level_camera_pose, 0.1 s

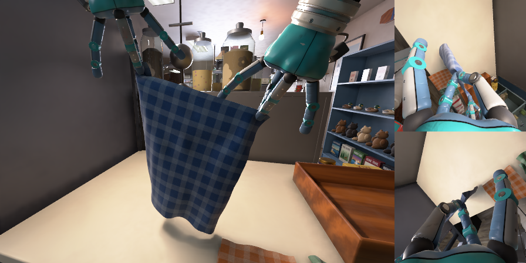R 115 34 274, -22 86 45, -35 36 -86, 0, tips 0 -4 124, 76 0 122, 0 3 127, -76 0 122. L -111 -50 318, 13 92 37, -25 -33 91, 0, tips 0 -1 122, 75 0 122, 0 -8 126, -83 0 119. Base. Head 14 14. Camera 321, 0 25 97, 100 0 0
R529509318478586545465536414000t500500500i500500500m500500500r500500500 L472487330513592537475467591000t500500500i500500500m500500500r500500500 B500500500 E500500

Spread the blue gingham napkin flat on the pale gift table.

R529507318484589544467537413000t500517490m500472483 L472490330513592537485465593000t500487491i501500500m500527482r498500499
